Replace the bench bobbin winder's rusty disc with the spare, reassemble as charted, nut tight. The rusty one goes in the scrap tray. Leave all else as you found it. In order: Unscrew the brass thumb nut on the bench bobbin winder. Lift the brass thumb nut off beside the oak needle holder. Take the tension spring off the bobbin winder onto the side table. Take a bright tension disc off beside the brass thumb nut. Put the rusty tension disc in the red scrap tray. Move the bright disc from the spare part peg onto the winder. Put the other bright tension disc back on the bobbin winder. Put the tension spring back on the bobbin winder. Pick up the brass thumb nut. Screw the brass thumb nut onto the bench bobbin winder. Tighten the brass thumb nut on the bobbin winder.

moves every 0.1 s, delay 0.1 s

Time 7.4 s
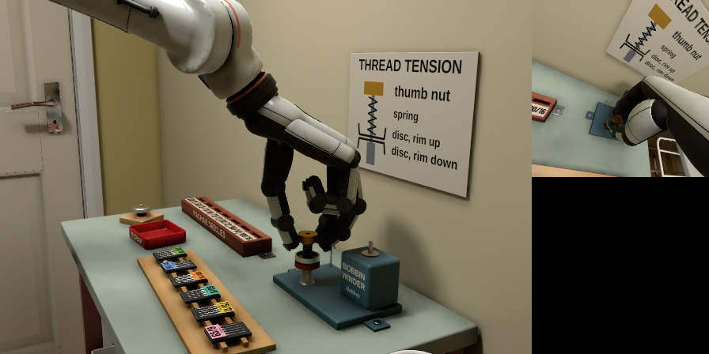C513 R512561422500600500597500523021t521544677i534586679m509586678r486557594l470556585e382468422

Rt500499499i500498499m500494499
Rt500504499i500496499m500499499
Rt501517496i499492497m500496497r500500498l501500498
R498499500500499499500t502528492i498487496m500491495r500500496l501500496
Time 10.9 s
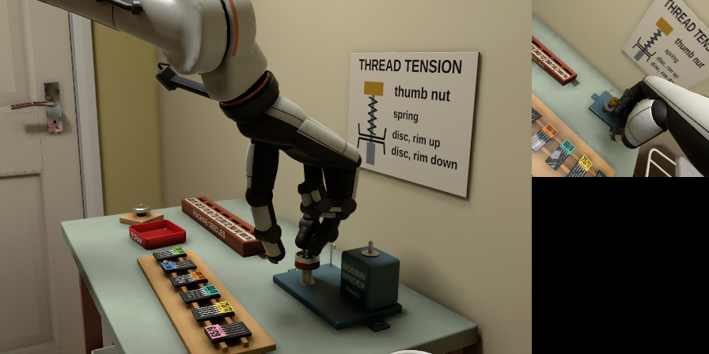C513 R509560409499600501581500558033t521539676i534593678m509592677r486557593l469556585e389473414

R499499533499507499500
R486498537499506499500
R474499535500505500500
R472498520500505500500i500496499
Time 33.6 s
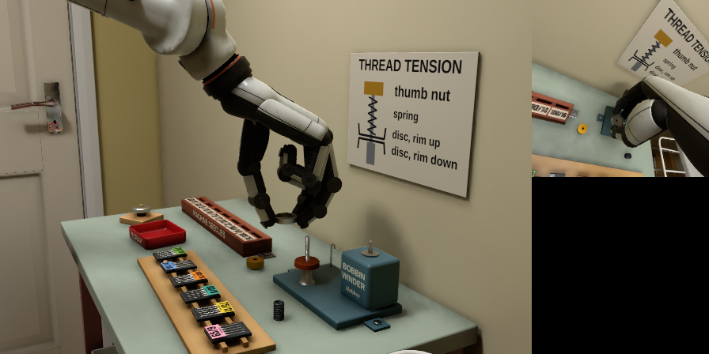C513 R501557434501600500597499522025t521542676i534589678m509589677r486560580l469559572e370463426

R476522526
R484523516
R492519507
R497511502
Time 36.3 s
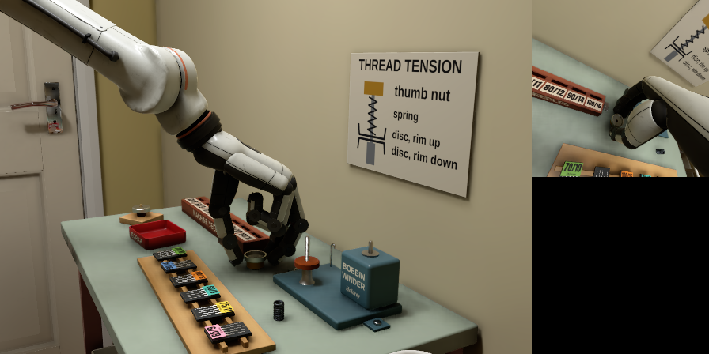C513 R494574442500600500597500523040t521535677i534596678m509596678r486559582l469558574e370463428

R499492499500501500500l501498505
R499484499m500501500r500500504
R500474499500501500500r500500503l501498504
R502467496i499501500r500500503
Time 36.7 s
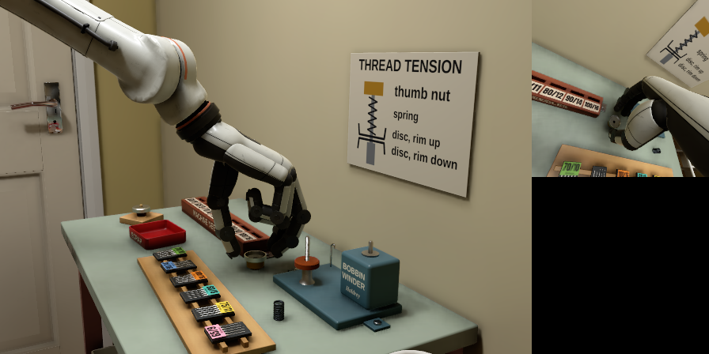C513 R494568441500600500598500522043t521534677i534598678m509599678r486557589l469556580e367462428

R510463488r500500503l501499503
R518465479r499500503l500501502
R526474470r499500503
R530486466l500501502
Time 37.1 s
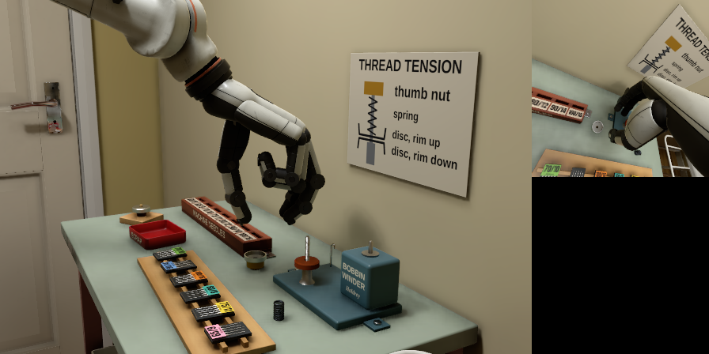C513 R501554433500600500598500522044t521534677i533599678m509599678r486557593l470555584e370463426

R529501467r500500501
R524514473
R513527485
R504534495
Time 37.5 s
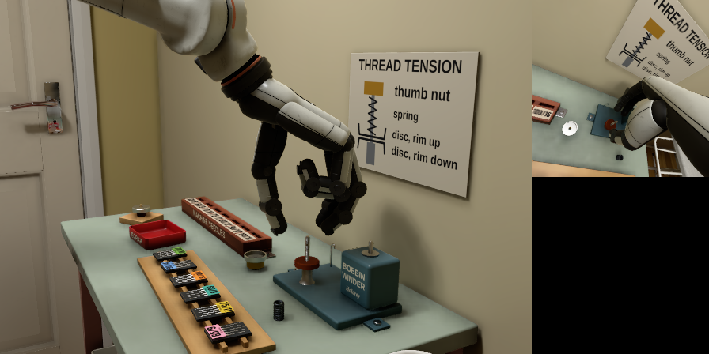C513 R512559422499600500598501522044t521534677i533599678m509599678r486557594l469556585e381468422

R499530500
R499519501
R499508501
hold
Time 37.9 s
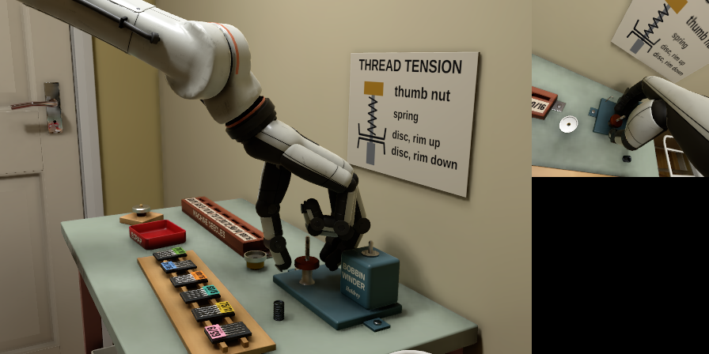C513 R512569422500600500598500522044t521534677i533599678m509599678r486557594l470556585e384469422

hold
hold
R499499500500499500500t501505500i500496500m500495500
hold
R499499500500499500500t500505500i500496500m500495500
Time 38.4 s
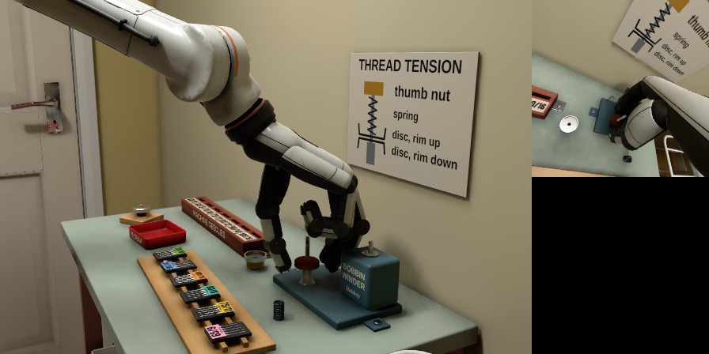C513 R512569422500600500597500523039t521536677i533597678m509596678r486557594l470556585e384469422

Rt500504500i500496500m500495500
Rt500504500i500496500m500495500
Rt500504500i500496500m500495500
Rt500499500i500496500m501500500
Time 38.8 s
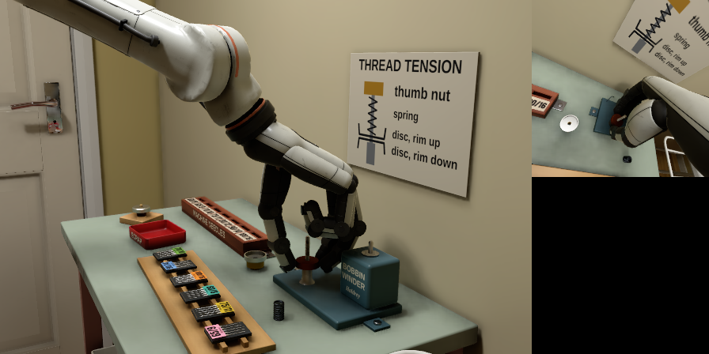C513 R512569422500600500597500523029t521541677i533592678m509590678r486557594l470556585e384469422

Ri500496500
Rt500503499i500499500m500498499
Rt501510498i500499499m499495498r500500498l501500498
Rt501511498r500500496l501501496
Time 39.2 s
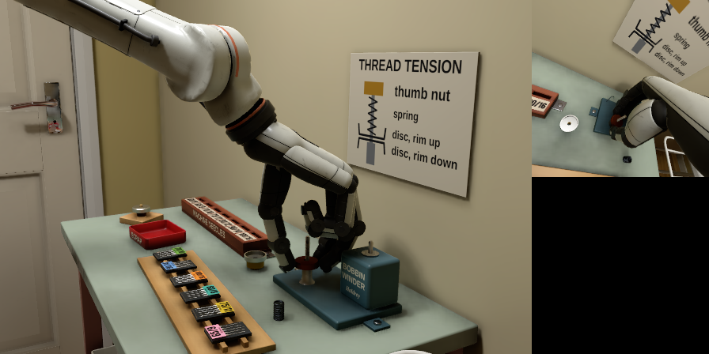C513 R512569422500600500597500523028t521540677i533590678m509590678r486557594l470556585e384469422

Rt500508498i500498499m500496499r500500496
R499498499t500508498i499496499m500495499r500500496l501501496
R499493499t500509498i499495499r500500496l501501497
R499487500m500494498r500501496l501501497
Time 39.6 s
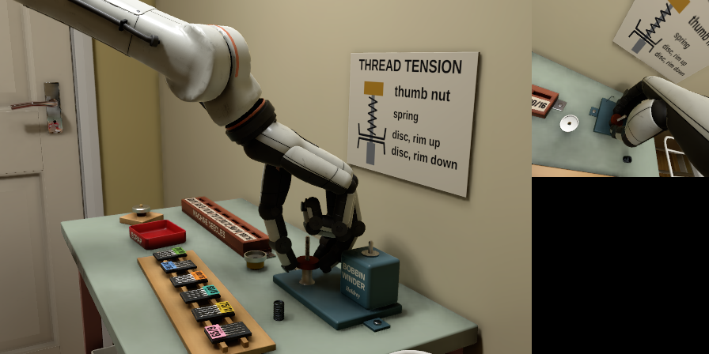C513 R512569422500600500597500523026t522543676i534590678m509590678r486557589l470557580e384469422

R499483500r500501496l500501497
R499483500t500510498r500501496l500500497
R499483500r500501496l500501497
R498483501
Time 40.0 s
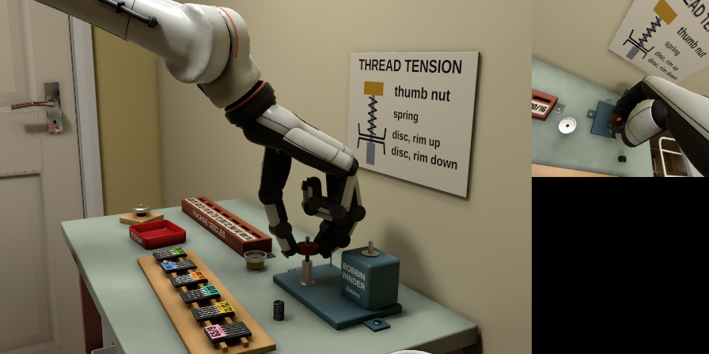C513 R512562422500600500597500523026t521542677i533590678m509589678r486558584l470558576e382468422

R492480505r500501497l500501497
R484479512500501500500
R473485521500506500500r499502498l500501498
R464494529500511500500t501512497i499495499m500493497
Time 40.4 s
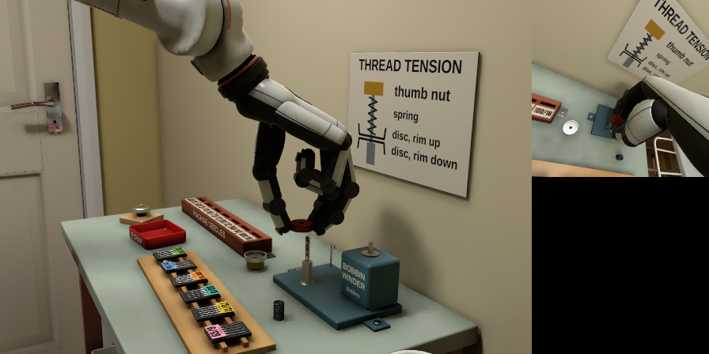C513 R507554425500600500598500521026t521542677i533590678m509589678r486559580l469559573e373464425

R459500533500512500500t501513496r499502499
R458503534500511501500i499494498
R458504534500510501500
R458504534500510501500
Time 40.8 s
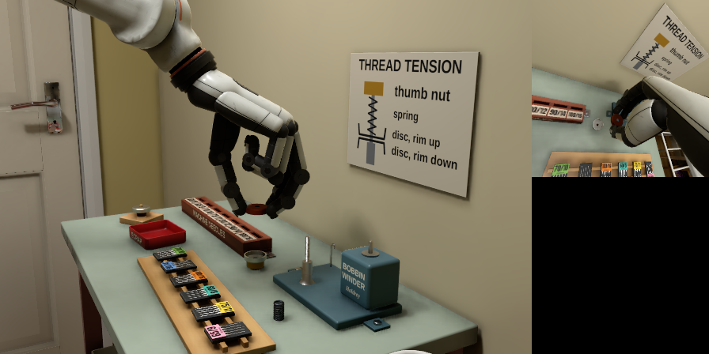C513 R490554439501600501600499504025t522543676i533590678m509589678r485561579l469560572e355459429

R458504534500510501500
R458504534500510501500
R458504534500510502500
R458505533500511502500
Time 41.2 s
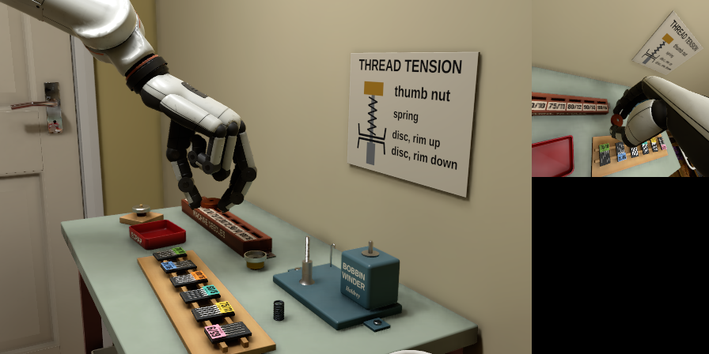C513 R472556454502600501599499489025t522543676i533590678m509589678r485561579l469560572e341457428

R461505531500512502500
R463506530500513502500
R467510527500509502500
R473514522500504501500
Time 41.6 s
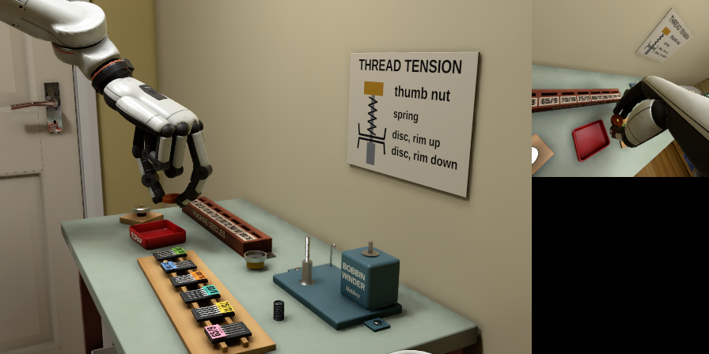C513 R455558468501600500596499471025t522543676i533590678m509589678r485561579l469560572e336458426

R483514514
R491512507
R497507502
R499502500
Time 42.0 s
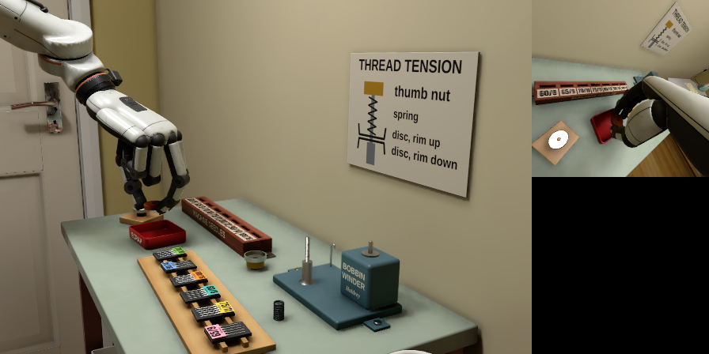C513 R449564473501600500595499469025t522542676i533590678m509589678r485561579l469560572e337457426

hold
hold
hold
hold
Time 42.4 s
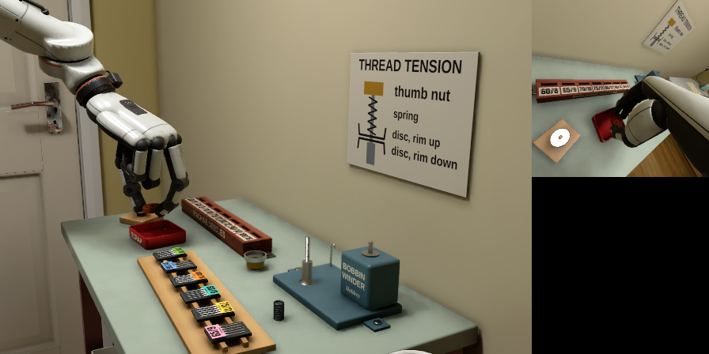C513 R449564473500600500595500469025t522543676i533590678m509589678r485561579l469560572e337457426

R500500499
R501500499
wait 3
R499508499
R499515499
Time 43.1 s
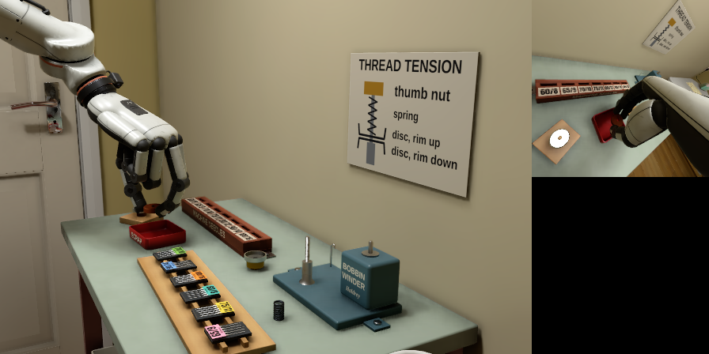C513 R449564473500600500595500469025t522543676i533590678m509589678r485561579l469560572e337457426

R499518499
R499515500
R499512500500501500500
R500509500
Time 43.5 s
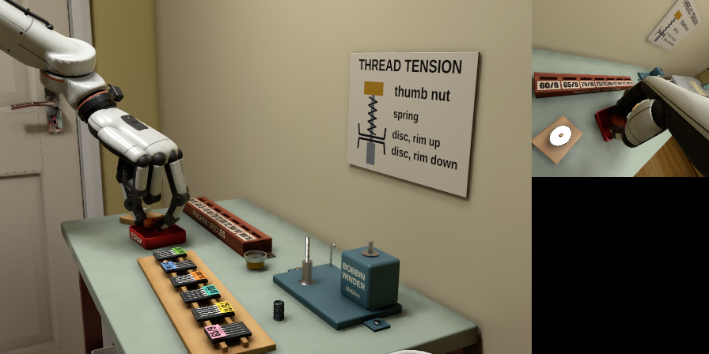C513 R449572473500600500595500469025t522543676i533590678m509589678r485561579l469560572e340457428

R500505499
hold
hold
hold
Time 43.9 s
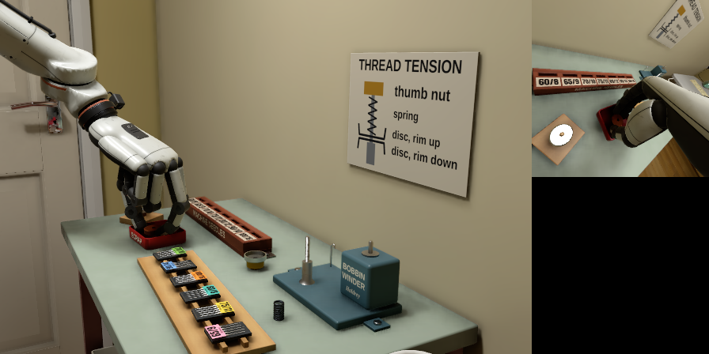C513 R449574473500600500595500468025t522543676i533590678m509589678r485561579l469560572e341457429

R500500500t500509498i500496499m499494498
R500501500t500503499i500499499m500498499
Rt500499500i500501500m500501500
Rt500499500i500501500m500502500
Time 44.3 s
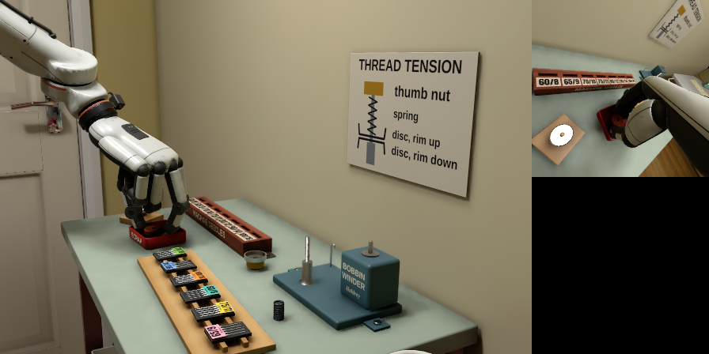C513 R449574473500600500595500468028t521541676i534590677m509589678r485561579l469560572e341457429

Rt500499500i500502500m500502500
Rt500499500m500502500
hold
hold
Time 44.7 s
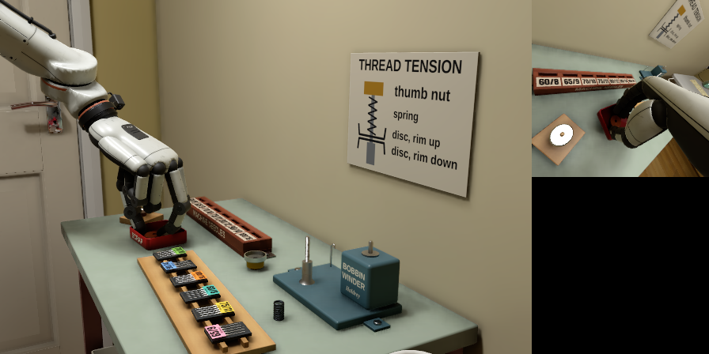C513 R449574473500600500595500468030t521540676i534592677m509592678r485561579l469560572e341457429

hold
R500491499t500494500i500505500m500508500r501499502l500499502
R499482501t500487500i500511501m500515500r501495505l501496504
R495473510500499500500t500488500m500511500r501497508l500498506
R490470522500498501500t500494500r500499505l501497505
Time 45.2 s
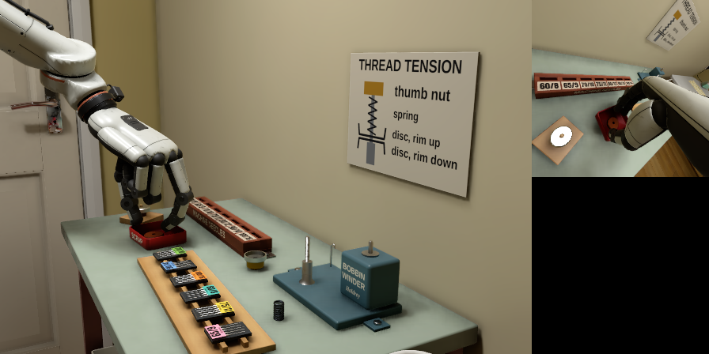C513 R448567475500600500595500469052t521529676i534601678m509604678r487557585l469557576e338457427

R485476535500495501500t500499500i500502500m500499500r499500504l501499507
R481487544500493501500t500501500m500499500r499500503l501499506
R480497545500493500500r500500503l500501504
R482503542500494501500r500500503l501500502
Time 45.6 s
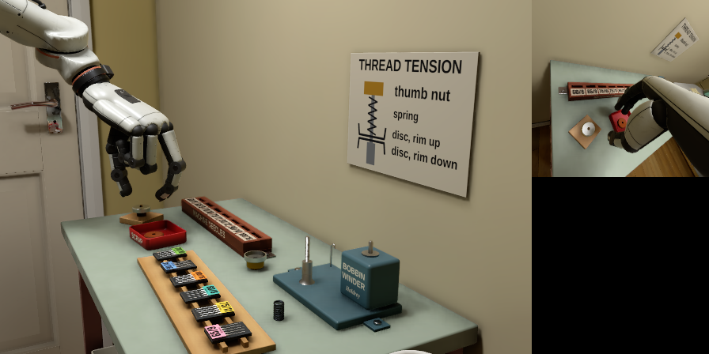C513 R441561492501600499597499477054t521529676i534603678m509604678r486557590l469556583e339457427

R488509529501496501500r500500503
R493512515r500500503
R497508505
hold
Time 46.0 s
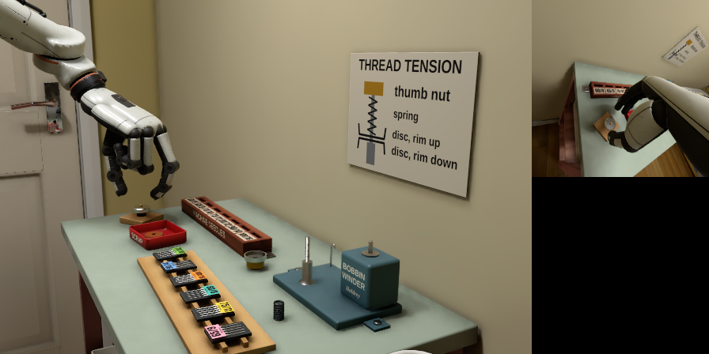C513 R437564501500600500598500480053t521529676i534603678m509604678r486557593l470555584e342457430

hold
hold
R499506500t500504500i500495500m500495500
R499512500
